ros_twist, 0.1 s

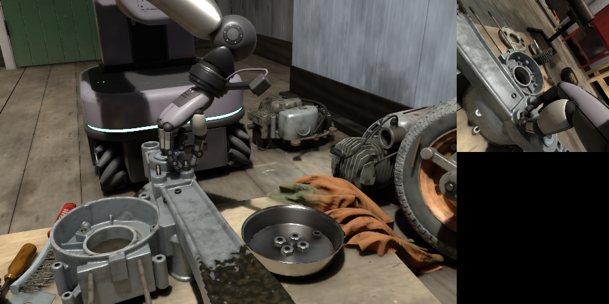R 537 -57 209, 0 0 -100, 12 -99 0, 5, tips 12 26 105, 13 51 105, 5 37 62, -8 34 55. Camera 1096 -178 465, -87 30 -39, 34 94 -4

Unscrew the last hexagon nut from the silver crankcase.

twist: {linear: {x: -0.002, y: -0.004, z: 0.001}, angular: {x: 0.02, y: 0.01, z: 1.01}}
gripper: {position: 0.000}
thumb: {thumb_x: 0.000, thumb_y: 0.000, thumb_z: 0.000}
index: {index_x: 0.000, index_y: 0.000, index_z: 0.000}
middle: {middle_x: 0.000, middle_y: 0.000, middle_z: 0.000}
ring: {ring_x: 0.000, ring_y: 0.000, ring_z: 0.000}
